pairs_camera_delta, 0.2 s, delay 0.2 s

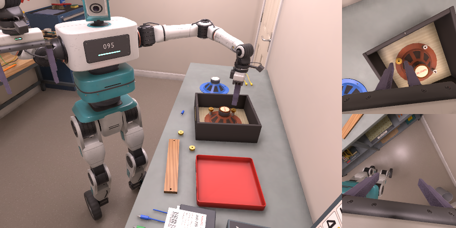R -447 -97 776, -2 83 55, -82 31 -48, 128. L 326 -66 1212, -2 83 55, -37 51 -78, 34. Base. Camera 717, 2 -83 -55

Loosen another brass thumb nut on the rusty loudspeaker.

R: position x=+0 y=+0 z=+0 | L: position x=+0 y=+39 z=+26 rotation rx=-0.1 ry=+12.0 rz=+7.9 | base forward=+0 left=+0 turn_left=+0.0
